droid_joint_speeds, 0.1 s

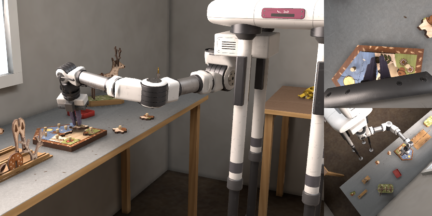R joints -75 87 83 81 76 90 69, 748 268 900, 9 -31 -95, -97 -26 0, 10. Torso joints 604. Base. Camera -262 1586 1385, 42 -87 -25, -90 -43 1

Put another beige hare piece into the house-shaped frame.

[0.01, -0.03, 0.02, 0.00, 0.02, -0.03, 0.01, 1.00, 0.000, 0.000, 0.000, 0.00]
